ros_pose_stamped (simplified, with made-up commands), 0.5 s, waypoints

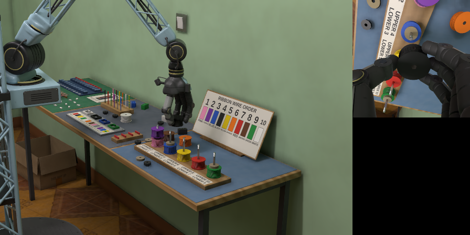R 567 -376 172, 1 0 -100, 91 41 1, 47, tips 0 -32 176, 30 26 176, 0 38 179, -30 25 177. Base. Camera -384 -2140 821, 45 84 -31, 88 -47 1
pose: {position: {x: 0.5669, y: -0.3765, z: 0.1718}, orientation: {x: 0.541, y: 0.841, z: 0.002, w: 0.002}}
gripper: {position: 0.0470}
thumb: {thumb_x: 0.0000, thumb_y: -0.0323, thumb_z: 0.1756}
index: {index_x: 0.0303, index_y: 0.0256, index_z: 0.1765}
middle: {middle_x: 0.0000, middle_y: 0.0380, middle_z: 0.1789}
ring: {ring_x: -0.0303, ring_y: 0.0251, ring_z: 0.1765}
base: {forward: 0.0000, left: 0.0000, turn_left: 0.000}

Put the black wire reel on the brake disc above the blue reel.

pose: {position: {x: 0.5509, y: -0.3525, z: 0.1483}, orientation: {x: 0.541, y: 0.841, z: 0.003, w: 0.015}}
gripper: {position: 0.0321}
thumb: {thumb_x: 0.0000, thumb_y: -0.0233, thumb_z: 0.1736}
index: {index_x: 0.0303, index_y: 0.0241, index_z: 0.1762}
middle: {middle_x: 0.0000, middle_y: 0.0229, middle_z: 0.1759}
ring: {ring_x: -0.0303, ring_y: 0.0249, ring_z: 0.1766}
